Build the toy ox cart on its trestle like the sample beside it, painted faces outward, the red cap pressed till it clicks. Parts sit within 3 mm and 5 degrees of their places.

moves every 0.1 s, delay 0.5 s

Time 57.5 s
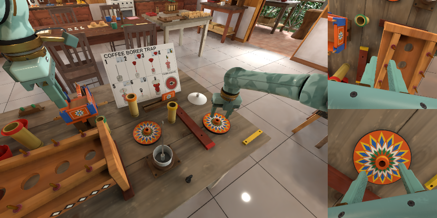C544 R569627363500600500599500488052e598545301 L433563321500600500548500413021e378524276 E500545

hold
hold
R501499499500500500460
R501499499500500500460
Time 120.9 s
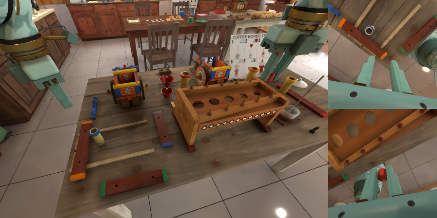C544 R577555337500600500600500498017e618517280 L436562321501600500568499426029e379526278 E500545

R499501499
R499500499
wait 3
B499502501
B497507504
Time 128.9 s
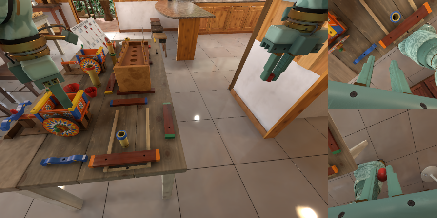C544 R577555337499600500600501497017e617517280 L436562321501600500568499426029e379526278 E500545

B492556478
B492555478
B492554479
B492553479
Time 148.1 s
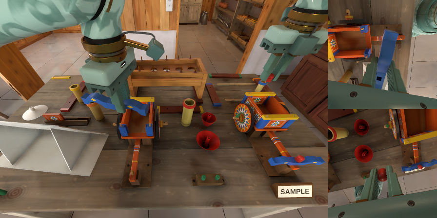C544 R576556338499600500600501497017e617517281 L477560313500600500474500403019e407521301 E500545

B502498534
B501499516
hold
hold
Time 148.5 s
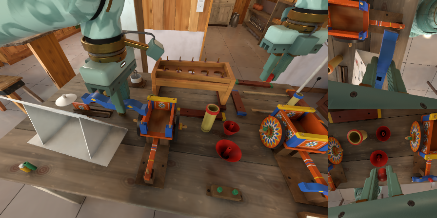C545 R577556337500600500600500497017e619517278 L477560313500600500474500403019e409521302 E500545

L512500492 B500500500
L524502485
L534503480
L539504476
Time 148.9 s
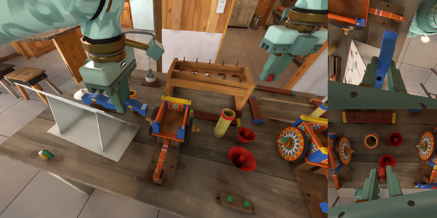C545 R577556337500600500600500497017e618517280 L477560313500600500474500403019e407521300 E500545

L539510476
L535518478e534510511
L527529483
L518539488
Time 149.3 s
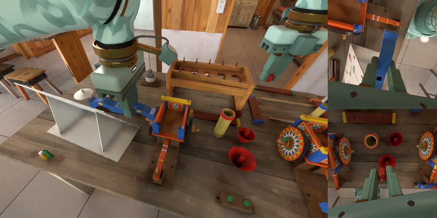C544 R577556337500600500600500497017e618517280 L484560309500600500474500403019e412520302 E500545

L509545494
L503547498
L500546499e499540504
L499544499e499539501
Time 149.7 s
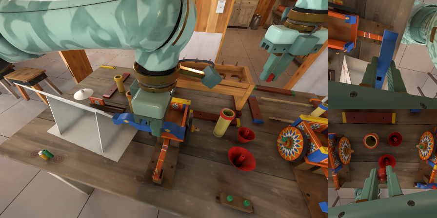C544 R577555337500600500600500497017e617517281 L500567299499600500474500403019e427519306 E500545

L499538499e499532499
L500528499e500524499
L500515499
hold
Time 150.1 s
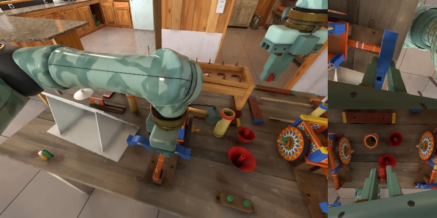C544 R577555337499600500600501497017e618517280 L504587297500600500474500403019e432533310 E500545

hold
hold
L498505495
L496511490
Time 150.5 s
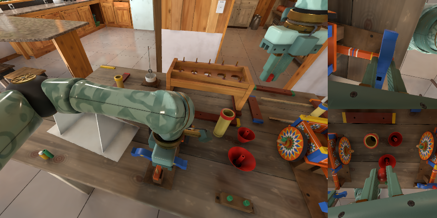C544 R577556337499600500600501497017e618517281 L504602297500600500474500403019e432548310 E500545

L496512489500501500500
L498510492
L499509495
L499507498
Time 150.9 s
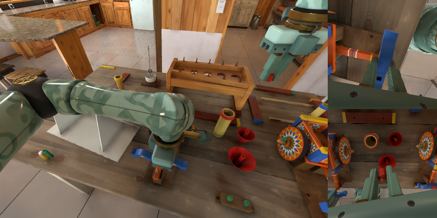C544 R577555337499600500600501497017e618517281 L504602297500600500474500403019e432549310 E500545

L499507500
L500507500
L500507499
L500508500
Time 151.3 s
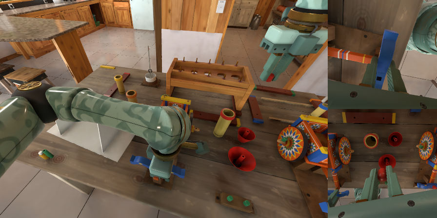C544 R577555337499600500600501497017e618517281 L502608293500600500473500404019e432552309 E500545

L500508500
L500508499
L500508499
L500507499
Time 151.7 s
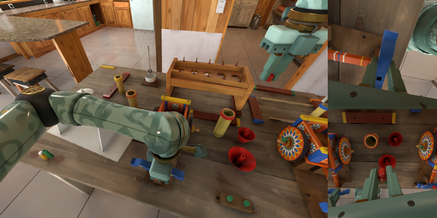C544 R577555337499600500600501497017e618517280 L502611293500600500473500404019e431555309 E500545

L500504500
hold
hold
hold
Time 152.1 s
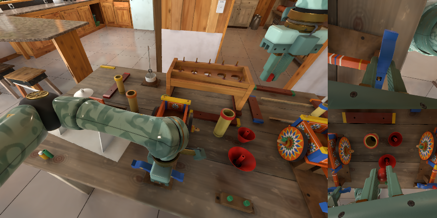C544 R577555337499600500600501497017e618517280 L502615293500600500473500404019e431558308 E500545

R488506493500499500500 L500501500500500499513
R476513487500498500500 L500498500
R467518483500497500500 L500485499e500492502
R463521480500496500500 L500470499e501478504
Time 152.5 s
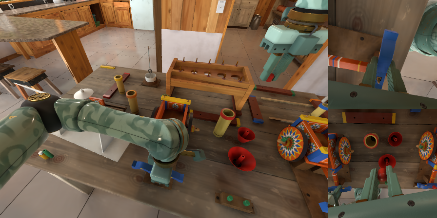C544 R577555337499600500600501497017e618517281 L502616293500600500473500404019e431559308 E500545

R461522478500496500500 L500460500500499500500e501467505
R460522478500496501500 L500453500500497500500e501461504
R460522479500496501500 L499450500500496500500e501457502
R461522479500496501500 L499448500500495500500e501454499
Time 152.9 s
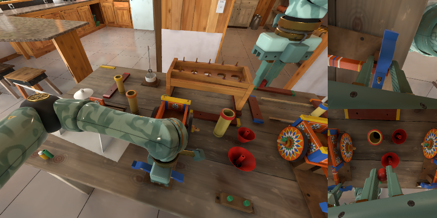C544 R570559334500600500600500499017e617517281 L502615293500600500473500404032e431559308 E500545

R461522478500496500500 L498447500499494500500e498454496
R461522478500496500500 L495448501499493500500e494456493
R460523478500496501500 L484453506500490500500e482463490
R460522479500496501500 L473461511500487501500
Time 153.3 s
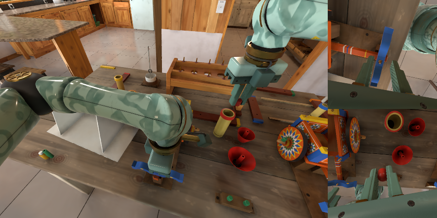C544 R552570325500600500600500505017e614520286 L502597293501600500476500403032e431546310 E500545

R460522479500496500500 L462474514500485501500
R461522479500496500500 L454486517500484500500
R461522478500496501500 L451494519500484500500
R461522479500496501500 L450499519499484501500
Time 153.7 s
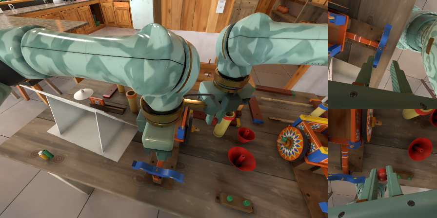C544 R535580315501600500599499512017e605521294 L500574293501600500486500401032e430526308 E500545

R461522479500496500500e458514514 L450500519500484501500
R463521480500496500500e459516511 L450500519500484501500e461510476
R468517483500496501500 L450500519500484501500
R476513487 L450501520500484501500
